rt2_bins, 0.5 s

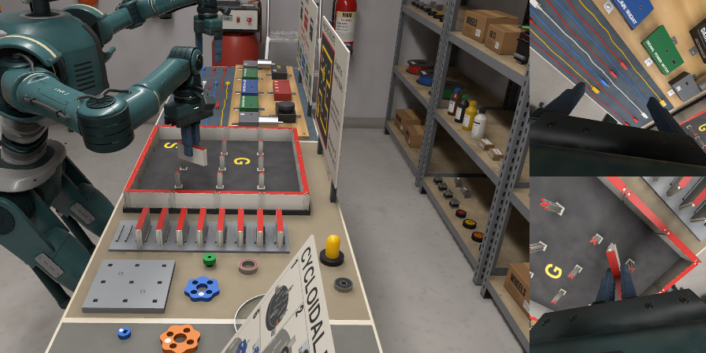R 393 -167 956, 3 -3 -100, -63 -78 0, 11. L 386 438 1037, 0 0 -100, 57 -82 0, 110. Base. Camera 532 -1289 1448, 3 89 -45, 100 -2 3

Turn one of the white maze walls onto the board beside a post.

0 106 202 128 126 124 196 254 128 128 128 128 128 128 0 128 128 128
